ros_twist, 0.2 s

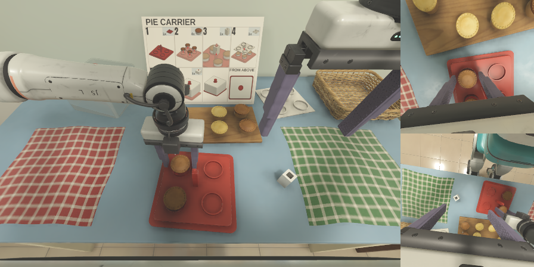R 328 -178 1080, 0 0 -100, 0 100 0, 128. L 377 56 862, 0 0 -100, -8 -100 0, 70. Base. Head 0 52. Camera 145 0 1296, 62 0 -79, 0 -100 0

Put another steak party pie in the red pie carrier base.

right_twist: {linear: {x: 0.070, y: 0.005, z: -0.045}, angular: {x: 0.00, y: 0.00, z: -0.26}}
right_gripper: {position: 0.118}
left_twist: {linear: {x: 0.000, y: 0.000, z: 0.095}, angular: {x: 0.00, y: 0.00, z: 0.00}}
left_gripper: {position: 0.070}
cmd_vel: {linear: {x: 0.000, y: 0.000}, angular: {z: 0.00}}
head: {pan: 0.00, tilt: 0.00}
